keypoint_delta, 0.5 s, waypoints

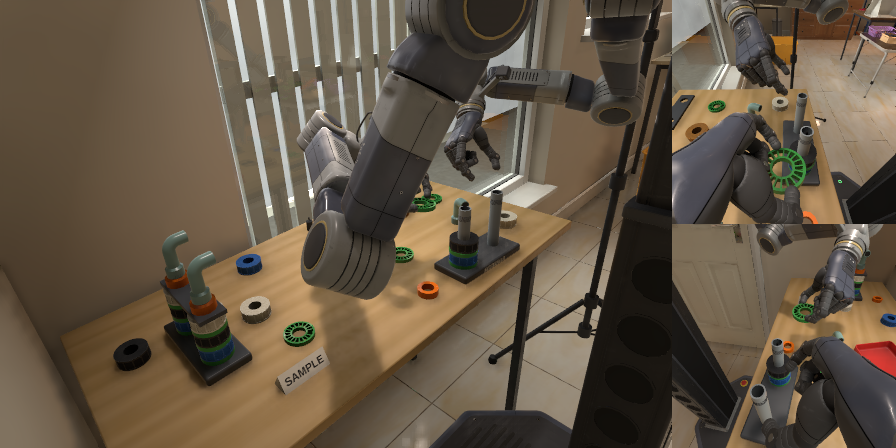R 283 356 864, 34 80 -49, -82 1 -57, 43, tips 15 7 119, 15 86 120, 6 44 74, -10 40 66, -22 40 59. L 132 365 746, 50 80 -35, -57 0 -82, 31, tips 16 -16 111, 16 -78 111, 6 -45 62, -10 -42 56, -22 -42 51. Base. Camera 534, -4 46 89, 100 9 0

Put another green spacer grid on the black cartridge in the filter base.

R575573568483499477472498496t499500501m500500500r500500499l501499501 L584508512518501522496501502t501494498i501507499m500500500r500500500l500500500 B500500500
